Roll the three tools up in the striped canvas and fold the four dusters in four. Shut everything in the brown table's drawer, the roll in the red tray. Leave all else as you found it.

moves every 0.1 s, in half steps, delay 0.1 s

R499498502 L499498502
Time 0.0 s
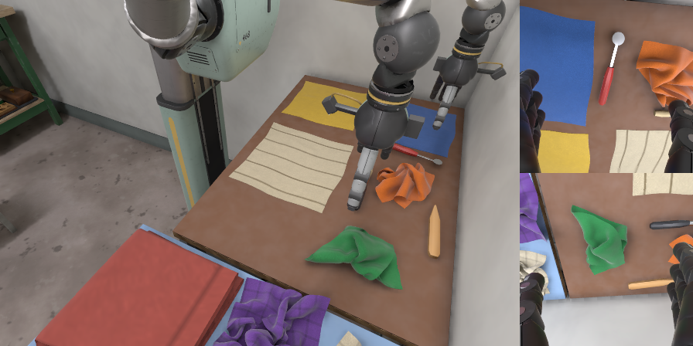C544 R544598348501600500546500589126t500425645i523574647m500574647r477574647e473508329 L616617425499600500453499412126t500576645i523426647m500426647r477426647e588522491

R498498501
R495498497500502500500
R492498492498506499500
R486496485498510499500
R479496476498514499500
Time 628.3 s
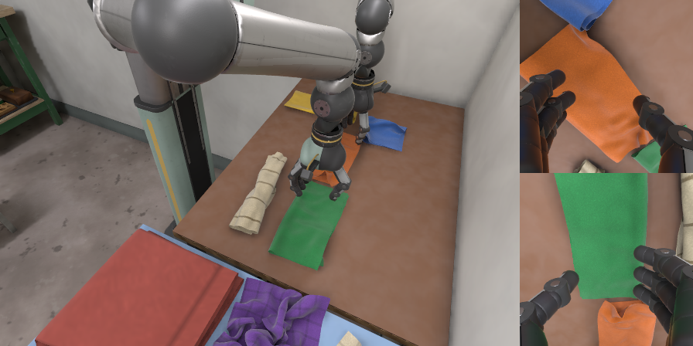C544 R529631369501600500411501546056t500462645i523536647m500536646r477536646e478528327 L562636429503600501530500405077t500546650i523437650m500451651r477436650e575532492

hold
Lt500512496i500490492r500489491
Li500493494
Ri500501500r500501500 Lt500502499
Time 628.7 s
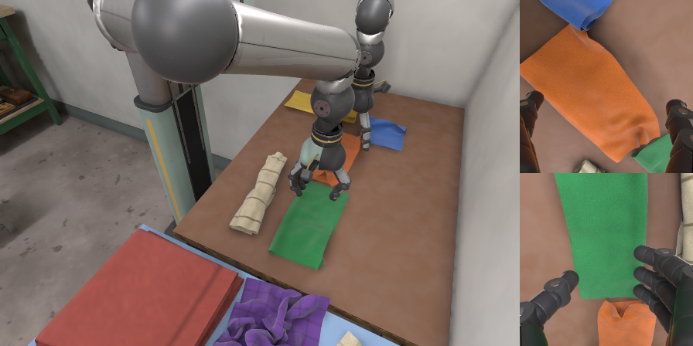C544 R529632369501600500411501546056t500462645i523536647m500536646r477536646e478528327 L562636429503600501530500405126t500574645i523402633m500427647r477399631e575532492

Rt500495502i500509501m500506501r500511502 Li500497497m500499500r500497497
Rt500484504i500528501m500518503r500531501
Rt500472503i500554491m500530502r500546495 Lt500501500
Rt500468499i500550488m500530499r500549487
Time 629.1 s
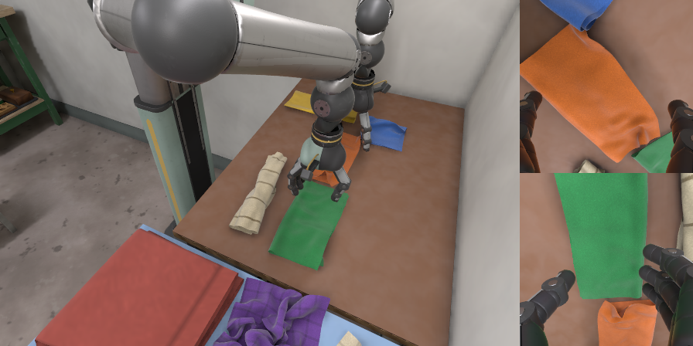C544 R529632369501600500411501546075t500454647i523552649m500546649r477554649e478528327 L562636429503600501530500405126t500575645i523397629m500426646r477400631e575532492

Rt500475497i500534486m500521497r500538483
Rt500487497i500517489m500512497r500519488
Rt500493498i500510491r500509493
Rt500495498i500510492r500506495
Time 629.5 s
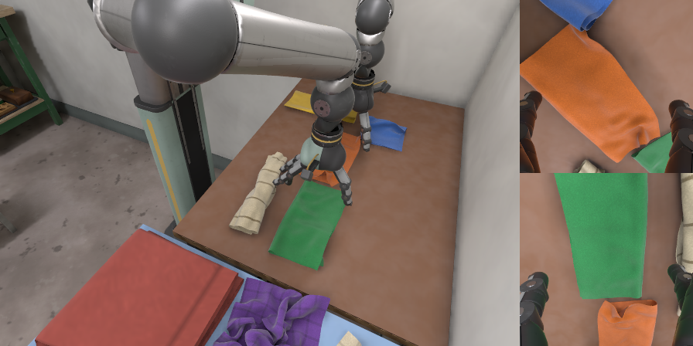C544 R529631369501600500411501546126t500428646i523595636m500573647r477597634e478528327 L562636429503600501530500405126t500576645i523397629m500426646r477400631e575532492

Rt500499499i500507494m500498500 L497498503t500498500m500502500r500498498
R502498499500496500500t500505499m500494500 L493498504500492500500t500494500m500506500
R506498498501490502500t500509500m500491500 L487498505500484500500t500491500m500509500
R509498496502484501500t500511500m500490500 L482498509498476501500t500490500m500510500
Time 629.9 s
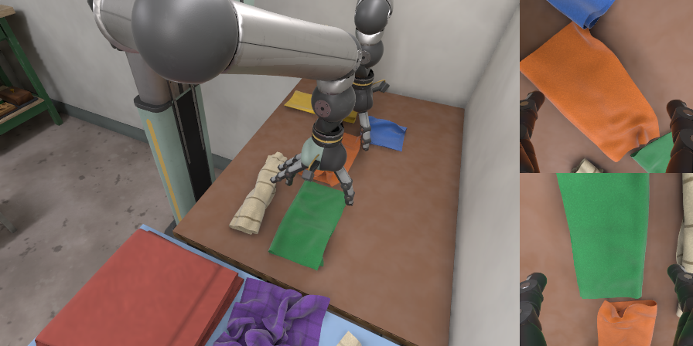C544 R530631368501600500410501544123t500429645i523602630m500570647r477603629e478528327 L561636429503600501534500406125t500572645i523397629m500430647r477400632e575532492

R513498493502478499500t500510500m500489500 L476498510496470501500t500489500m500510500r500497497
R513500493502476499500t500509500m500489500 L473498509496468501500t500491500m500511500
R513500495502478499500m500489500 L473498507498468501500t500493500m500511500e499500496
R511498495502478499500t500506500m500489500 L476498504498466501500t500494500m500512500e498500492
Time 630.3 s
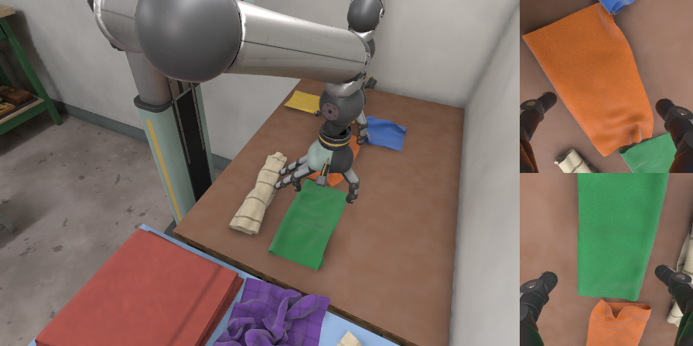C544 R533632367500600502404499528099t500440645i523602629m500557647r477603629e479528327 L556636431503600500554498416100t500561645i523397629m500443647r477401632e576533494

R511498493502476499500t500506500m500489500 L475498500498466501500t500494500m500512500e500508494
R511498493502476501500t500507500m500489500 L475498500498466501500t500493500m500512500
R509500496501476502500t500508500m500488500 L475498498498466501500t500492499m500512500
R509500496500478500500t500509500m500488500 L478498495496468501500t500492499m500512500
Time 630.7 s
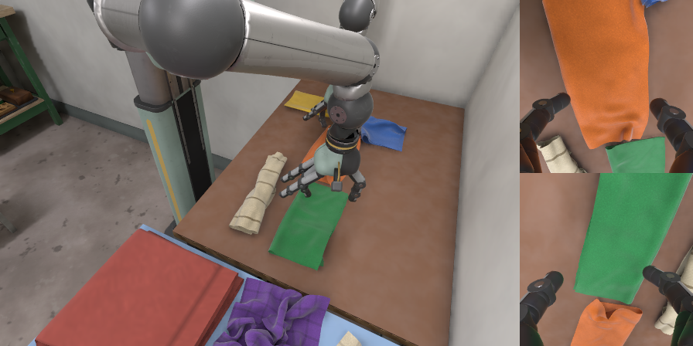C544 R535632365499600503401499511080t500446646i523602629m500544647r477603629e480527328 L551636431502600499574498433080t500554646i523397629m500457647r477401632e576534493

R507500496502478499500t500509500m500488500 L478498493496468501500t500491500m500512500e496492486
R507500496502476499500t500509500m500495500 L477498491498466501500t500491500m500505500e492478475
R507500494502476499500t500509500m500495500 L477498490498466501500t500491500m500505500e494490479
R505500495502478499500t500509500 L476498488496468501500t500491500e495504481
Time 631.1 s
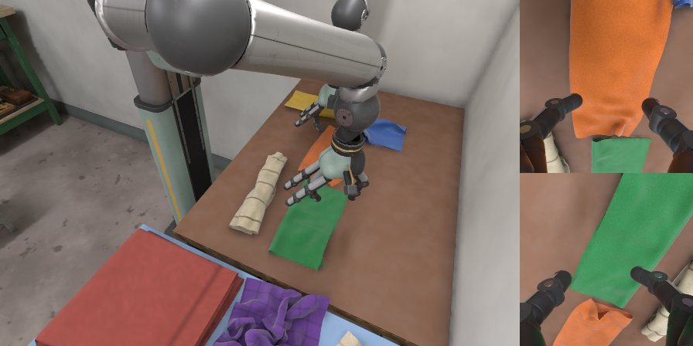C544 R537632364498600504400499493060t500455646i523602629m500533647r477603629e481527329 L546636429502600498589497454060t500545645i523397629m500468647r477401632e575532490

R508498498502478501500t500509500 L478498487496466501500t500491500
R506500498502476501500t500510499 L479500485498466501500
R503500497502476499500t500503499i500499501m500493499 L481498482498468501500t500496499i500502501m500508498r500497497
R503500497502478499500i500500499m500499500 L478498481496468501500t500499500i500500501m500501500r500496497
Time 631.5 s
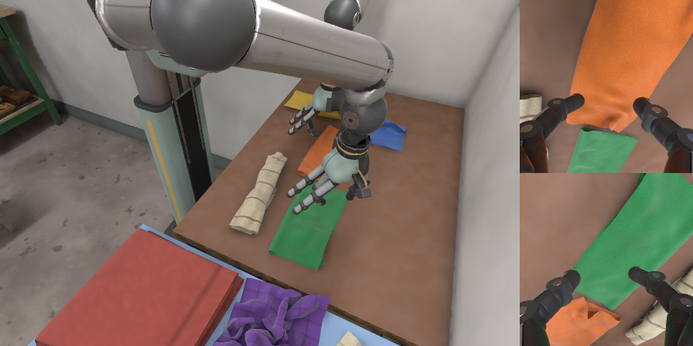C544 R539632363497600505403498475048t500465645i523602629m500530647r477603629e482526330 L542636425502600497598497478049t500537645i523397629m500470647r477401632e574534485

R503500497502478499500t500503500e511492510 L478498481496466501500t500497500m500499500
R501502498500476500500i500501499 L478498479498466501500t500497500m500501500
R503500497500476500500m500502500 L477498477498468501500t500491498i500503503m500511497r500501501e487492464
R502500499502478501500 L479500474498468499500t500498500i500499500m500498500r500499499e484482461
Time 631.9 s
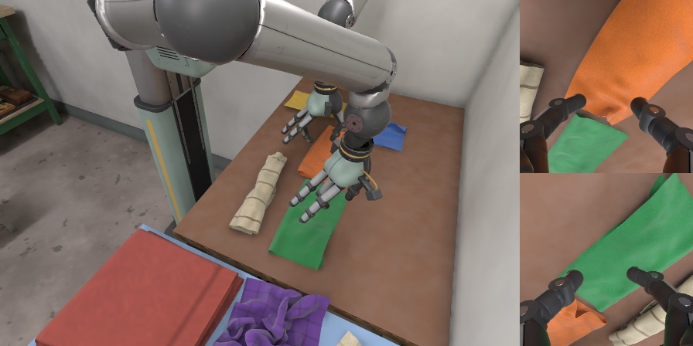C544 R540633362496600506409499458044t500467645i523603629m500529647r477603629e483525331 L537635420503600496600498504044t500534645i523398629m500472646r477398630e573536480

R501502498502478501500 L480498472496466499500t500499500e485488467
R499502498502476499500 L478498473496466501500t500501501i500499499
R500502500502476499500e504512499 L480498472498468501500r500498498
R501502502502478499500e506518498 L480498470496468501500i500499499
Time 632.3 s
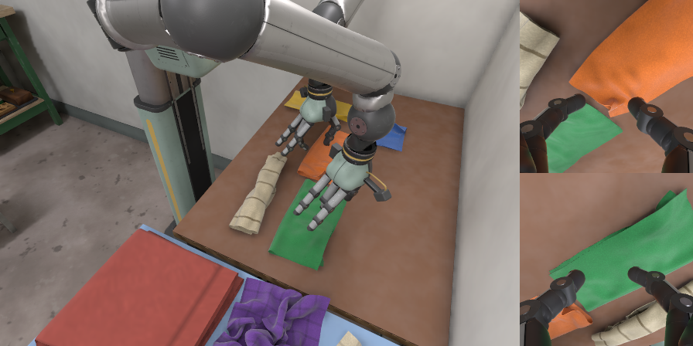C544 R540634361495600507418499442044t500468645i523603629m500530647r477603629e484524332 L533635414504600495596498529044t500532645i523399630m500471646r477399631e570533472

R500502500502478501500 L477498469496466501500i500497497
R500502500502476501500 L477500467496466501500i500497497e480498464
R500502500502476499500 L479500466498468501500e475482461
R498502501502478499500 L481498466498468501500e476492463
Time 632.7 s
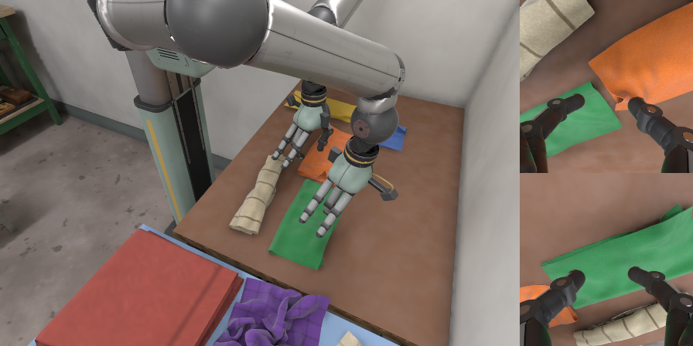C544 R541635361493599507430500429044t500469645i523603629m500530647r477603629e485526332 L529636406505600494585499552044t500532645i523399631m500470646r477399631e566534464

R498504501500478500500 L478498462496466499500e478506464
R498508501501478502500 L474504455496466499500
R498514501501480502500 L473512445497468497500
R494522502502482501500e511526501 L470522431497468497500
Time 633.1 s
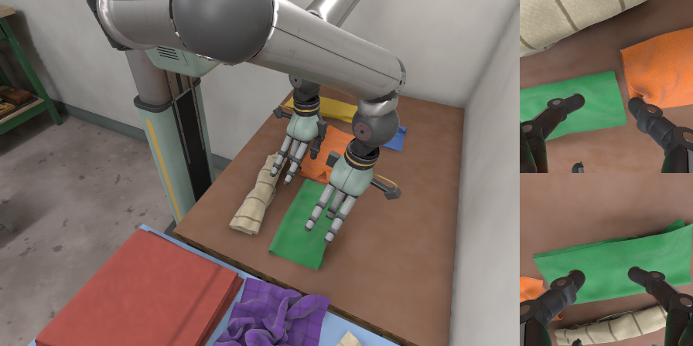C544 R540636360491599507443500418044t500469645i523603629m500530647r477603629e487526333 L524636396507600494569500573044t500532645i523400631m500470646r477399631e560534455

R492528502502482501500e507540496 L467528422497470497500
R492530502501484502500e510536499 L466534418497470497500
R492528502501486502500 L469534421495472497500
R495522503501488502500 L475526436495480497500
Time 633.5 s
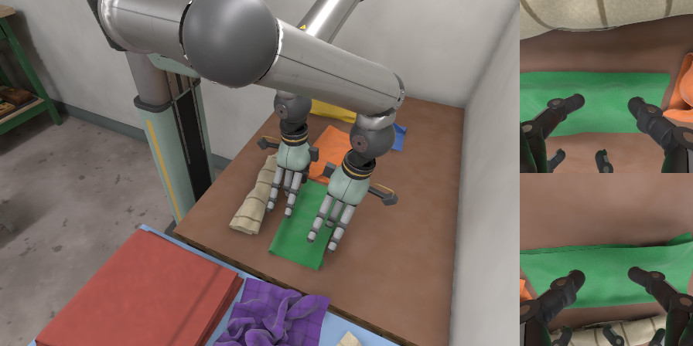C544 R539643360489599507454501411044t500469645i523603629m500530647r477603629e488532333 L517643378510599495550499587044t500532645i523400631m500470646r477399631e547541440

R497516505501490502500 L483516457495486497500e464570474
L491508482498492499500e488570495
Le498536501
R499498502
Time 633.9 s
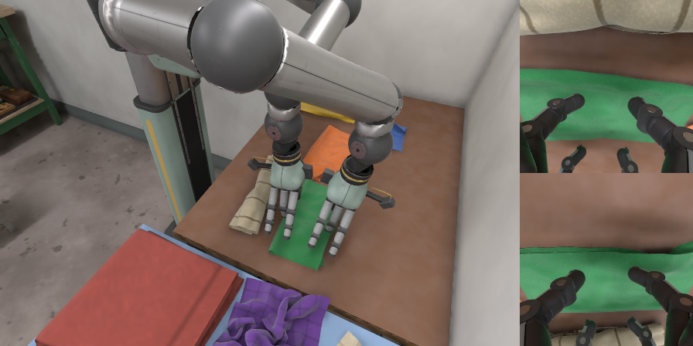C544 R539646360487599507459501409044t500469645i523603629m500530647r477603629e490534333 L514647370512599495541500591044t500532645i523400631m500470646r477399631e539553434

hold
L498498501
hold
L501500502
